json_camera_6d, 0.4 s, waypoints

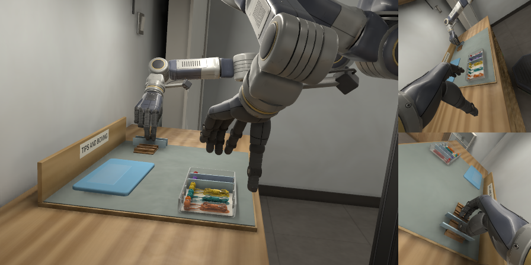R -147 10 1179, -8 99 10, -9 10 -99, 13, tips 15 33 124, 24 61 125, 6 61 125, -10 41 66, -22 39 60. L 62 50 602, -14 91 39, 28 41 -87, 96, tips 15 12 123, 21 -106 124, 4 -106 125, -13 -107 122, -28 -104 102. Base. Camera 313, 8 -98 -21
{"right": {"position": [-0.147, 0.010, 1.179], "rotation": [0.992, 0.092, -0.083, -0.092, 0.096, -0.991], "gripper": 0.013, "thumb": [0.015, 0.033, 0.124], "index": [0.024, 0.061, 0.125], "middle": [0.006, 0.061, 0.125], "ring": [-0.010, 0.041, 0.066], "little": [-0.022, 0.039, 0.060]}, "left": {"position": [0.062, 0.050, 0.602], "rotation": [0.949, 0.008, 0.314, 0.283, 0.410, -0.867], "gripper": 0.096, "thumb": [0.015, 0.012, 0.123], "index": [0.021, -0.106, 0.124], "middle": [0.004, -0.106, 0.125], "ring": [-0.013, -0.107, 0.122], "little": [-0.028, -0.104, 0.102]}, "base": [0.000, 0.000, 0.000]}

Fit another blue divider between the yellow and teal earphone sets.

{"right": {"position": [-0.148, 0.018, 1.181], "rotation": [0.992, 0.092, -0.083, -0.092, 0.095, -0.991], "gripper": 0.013, "thumb": [0.015, 0.033, 0.124], "index": [0.024, 0.061, 0.125], "middle": [0.006, 0.060, 0.125], "ring": [-0.010, 0.041, 0.065], "little": [-0.021, 0.039, 0.060]}, "left": {"position": [0.062, 0.050, 0.602], "rotation": [0.949, 0.008, 0.314, 0.283, 0.411, -0.867], "gripper": 0.096, "thumb": [0.015, 0.012, 0.123], "index": [0.021, -0.106, 0.124], "middle": [0.004, -0.106, 0.125], "ring": [-0.013, -0.107, 0.122], "little": [-0.028, -0.104, 0.102]}, "base": [0.000, 0.000, 0.000]}
